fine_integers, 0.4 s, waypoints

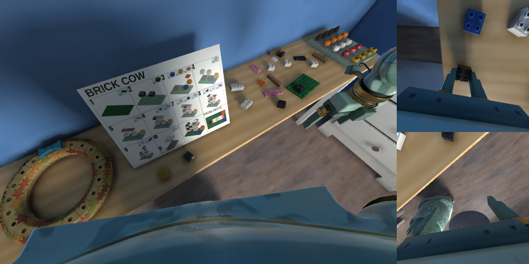R 354 -445 140, 0 0 -100, 0 -100 0, 110. L 158 766 28, 2 0 -100, 21 -98 0, 31. Base. Camera 165 -8 531, 47 -6 -88, -13 -99 0
35432,-44513,13976,31375,23,31,11000,15831,76642,2805,-31206,-3353,-246,3054,0,0,0

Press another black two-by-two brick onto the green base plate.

35432,-44547,13967,31377,23,30,11000,18375,71533,7291,-31211,-3346,-236,2054,0,-2,0
